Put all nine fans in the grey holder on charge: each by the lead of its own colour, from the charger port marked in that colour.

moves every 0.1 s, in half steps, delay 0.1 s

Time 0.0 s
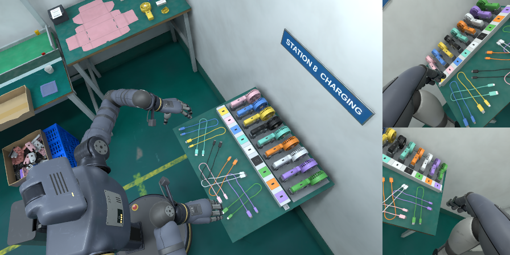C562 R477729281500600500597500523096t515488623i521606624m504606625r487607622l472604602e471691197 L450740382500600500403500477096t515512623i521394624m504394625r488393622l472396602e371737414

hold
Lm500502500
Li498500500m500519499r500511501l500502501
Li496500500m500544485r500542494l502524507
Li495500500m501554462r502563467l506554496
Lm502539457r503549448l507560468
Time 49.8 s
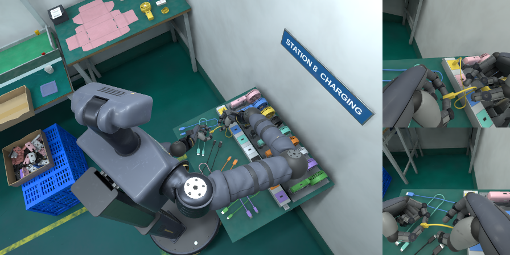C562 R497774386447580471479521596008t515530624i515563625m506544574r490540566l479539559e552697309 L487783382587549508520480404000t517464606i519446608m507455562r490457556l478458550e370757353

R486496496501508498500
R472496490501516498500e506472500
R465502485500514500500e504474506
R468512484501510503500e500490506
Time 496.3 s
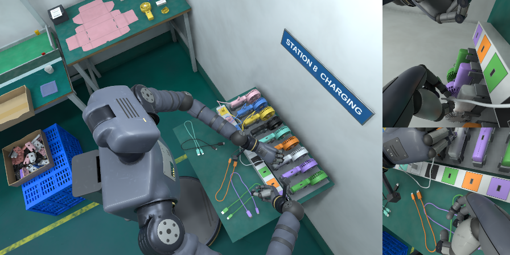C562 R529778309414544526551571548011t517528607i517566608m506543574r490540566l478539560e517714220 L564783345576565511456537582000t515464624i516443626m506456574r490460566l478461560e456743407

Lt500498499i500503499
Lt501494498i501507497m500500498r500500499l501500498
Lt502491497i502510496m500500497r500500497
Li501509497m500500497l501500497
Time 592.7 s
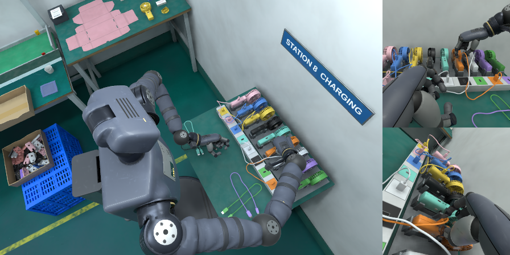C562 R563783357508598518476484596000t517543623i521566625m506545563r490543556l478542551e527714263 L500779354553570452422518440011t517472607i518434608m507456574r490460566l479461560e420728431

R500492500495500511500
R500490500494500510500
R500490500494500508500
R497492501497500507500
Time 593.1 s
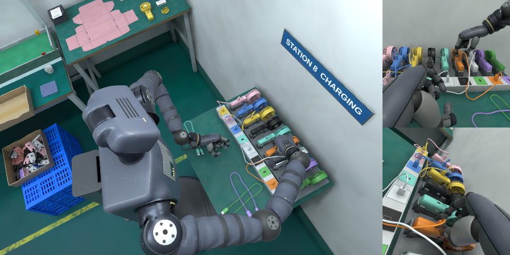C562 R563781357500599514478486596000t517543622i521566625m506545563r490543556l478542551e528712267 L500779354553570452422518440011t517472607i518434608m507456574r490460566l479461560e420728431

R498496499498500506500
hold
R500500500
hold
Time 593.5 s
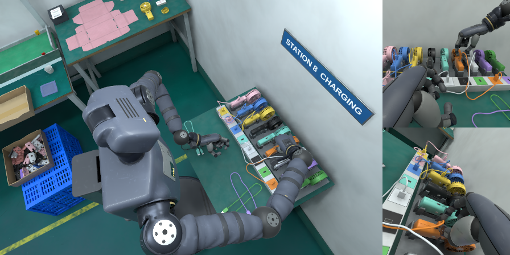C562 R562780357496599512478487597000t517543622i521566625m506545563r490543556l478542551e528711268 L500779354553570452422518440011t517472607i518434608m507456574r490460566l479461560e420728431

hold
R498502499499500502500
R496502498498500504500
R496502498e503494503
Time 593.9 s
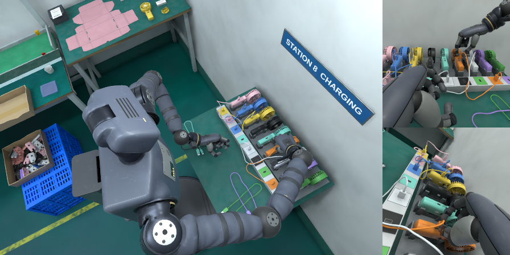C562 R562780357496599512478487597000t517543622i521566625m506545563r490543556l478542551e528711269 L500779354553570452422518440011t517472607i518434608m507456574r490460566l479461560e420728431

R499502497499500502500
hold
hold
hold
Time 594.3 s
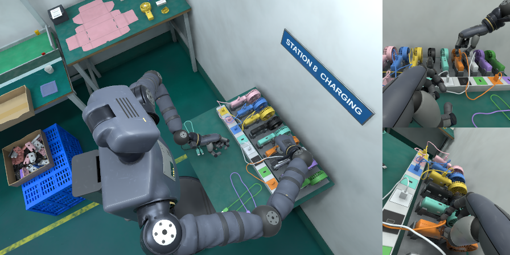C562 R562781357494599511478488597000t517543622i521566625m506545563r490543556l478542551e528711269 L500779354553570452422518440011t517472607i518434608m507456574r490460566l479461560e420728431

R498496499
R497494501
R498494499
R498496499
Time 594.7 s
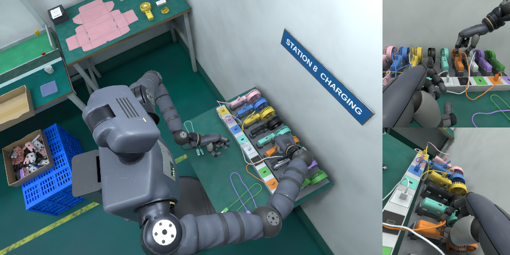C562 R561780357494599512478487597000t517543622i521566625m506545563r490543556l478542551e528710269 L500779354553570452422518440011t517472607i518434608m507456574r490460566l479461560e420728431

R500498500
hold
hold
hold
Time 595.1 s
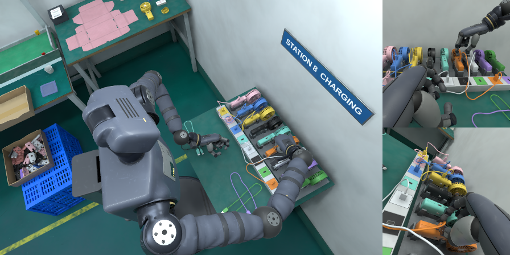C562 R561779357494599511478488597000t517543622i521566625m506545563r490543556l478542551e528710268 L500779354553570452422518440011t517472607i518434608m507456574r490460566l479461560e420728431

Ri500498500
Ri500487498
Ri500486498
Ri499487498
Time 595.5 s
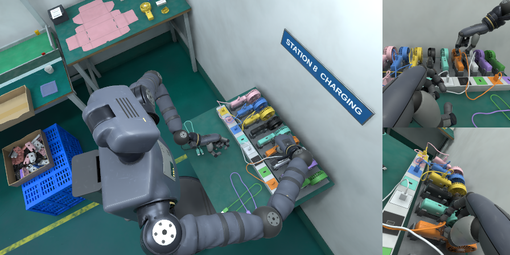C562 R561779357494599511478488597000t517543622i521561625m506545563r490543556l478542551e528710268 L500779354553570452422518440011t517472607i518434608m507456574r490460566l479461560e420728431

Ri499486496
Ri499484494
Ri499482492
Ri498481490
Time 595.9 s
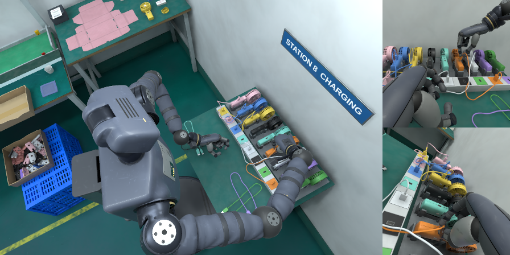C562 R561779357494599512478487597000t516538624i522551624m506545563r490543556l478542551e528710268 L500779354553570452422518440011t517472607i518434608m507456574r490460566l479461560e420728431

hold
Rt503508498i502488493
hold
hold
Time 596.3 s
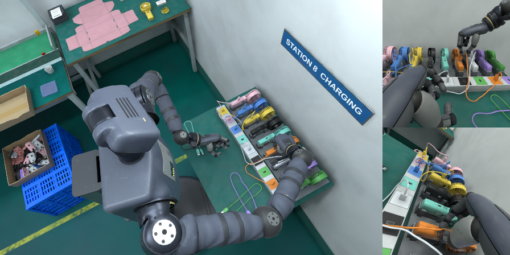C562 R561779357494599512478487597000t515534625i519546622m506545563r490543556l478542551e528710268 L500779354553570452422518440011t517472607i518434608m507456574r490460566l479461560e420728431

hold
hold
R501500498
hold
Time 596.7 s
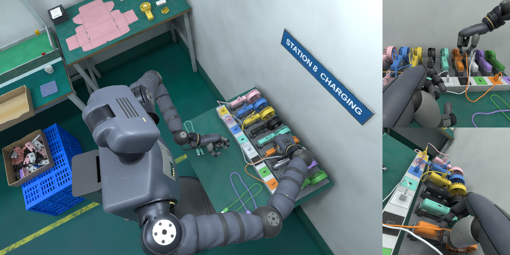C562 R561779357494599512478487597000t515534625i519547622m506545563r490543556l478542551e528710268 L500779354553570452422518440011t517472607i518434608m507456574r490460566l479461560e420728431

hold
hold
R501500503494498500500
R500500504487498499500
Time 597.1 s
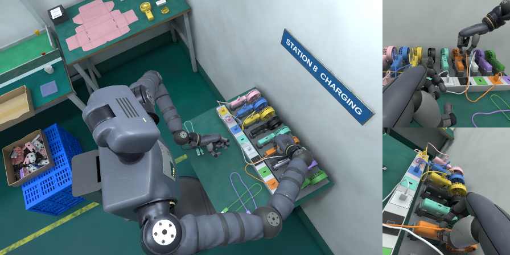C562 R561779357494599511478488597000t515534625i519547622m506545563r490543556l478542551e528710268 L500779354553570452422518440011t517472607i518434608m507456574r490460566l479461560e420728431

R500500506486498498500
R500500506483496499500
R501500509479494498500
R500500511477494497500
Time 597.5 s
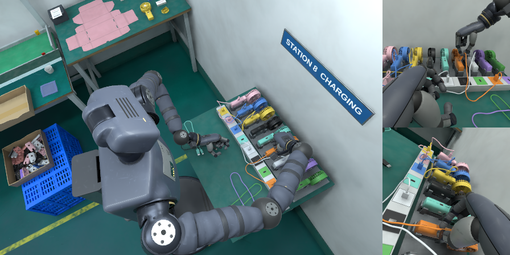C562 R561779358495600499476500597000t515533625i519547622m506545563r490543556l478542551e528707274 L500779354553570452422518440011t517472607i518434608m507456574r490460566l479461560e420728431

R499500508478494495500
R499500508480496496500
R499502508482496497500
R500502506486494498500
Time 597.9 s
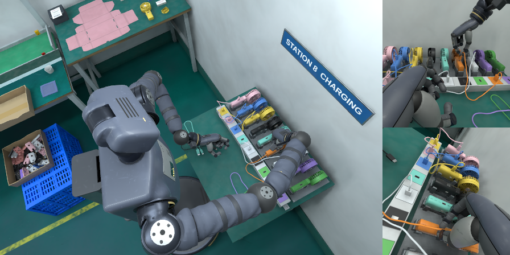C562 R561779359498599483472515595000t516533625i519546622m506545563r490543556l478542551e526704285 L500779354553570452422518440011t517472607i518434608m507456574r490460566l479461560e420728431

R501502503492496499500
R500500500
hold
hold
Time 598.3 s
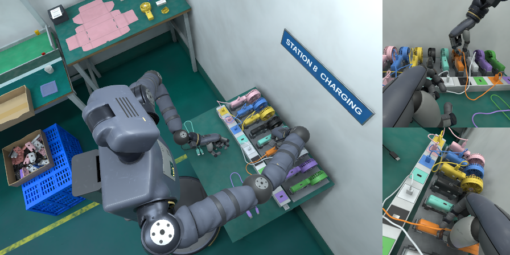C562 R561779360499598478470520593000t516533625i519546622m506545563r490543556l478542551e524703292 L500779355553570452422518440011t517472607i518434608m507456574r490460566l479461560e420728431

hold
R500504500500496500500
R497506501500492500500
R498506499498490499500
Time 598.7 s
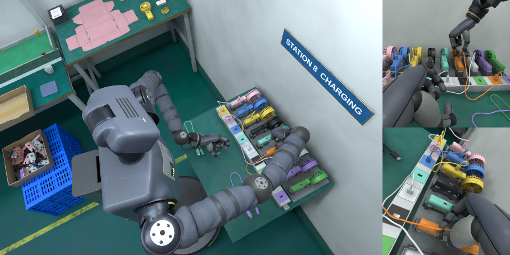C562 R561779360499598478468520593000t516533625i519546621m506545563r490543556l478542551e524703292 L500779354553570452422518440011t517472607i518434608m507456574r490460566l479461560e420728431

R501506498498488499500
R500506500500488500500
R500508500500490500500
R501508498
